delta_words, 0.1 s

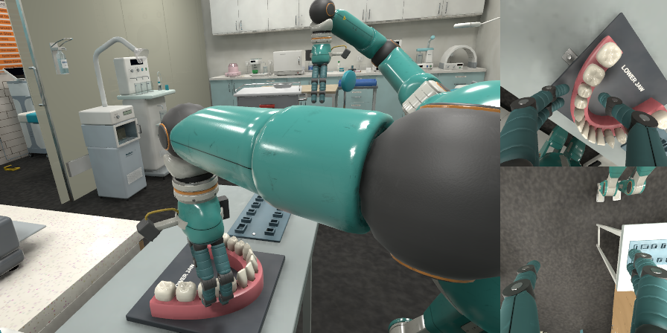R 210 139 1011, 0 100 0, -30 0 -95, 126, tips 0 -75 146, 12 74 147, -12 74 147. L -82 326 401, 0 100 2, -42 -2 91, 46, tips 0 30 146, 12 -29 147, -12 -37 147. Base. Camera 391, -2 34 94, 100 6 0

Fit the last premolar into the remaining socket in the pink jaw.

R right 0i500500500m500500500 L right 2 up 32 near 1 close 2t500501500i500499500m500506500
